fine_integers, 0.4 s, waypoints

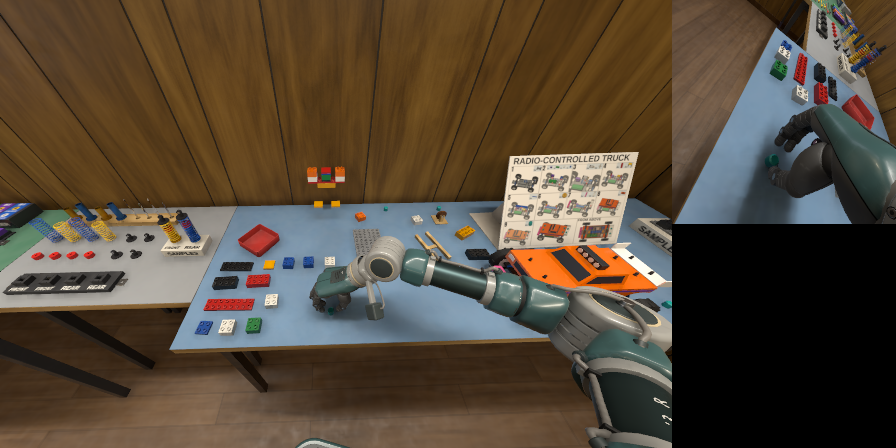R 406 87 854, -1 3 -100, -9 100 3, 27, tips 15 26 124, 24 68 126, 6 68 126, -10 40 66, -21 39 60. Base. Camera 135 15 1395, 72 15 -67, 21 -98 0
40640,8728,85364,1462,-31338,-544,2690,1516,2616,12417,2364,6797,12564,601,6815,12552,-985,4030,6612,-2145,3929,5990,0,0,0

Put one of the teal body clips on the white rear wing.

40639,8721,83687,1462,-31343,-550,2695,1539,2589,12443,2414,6789,12560,598,6801,12572,-986,4029,6615,-2122,3931,6003,-1,10,0
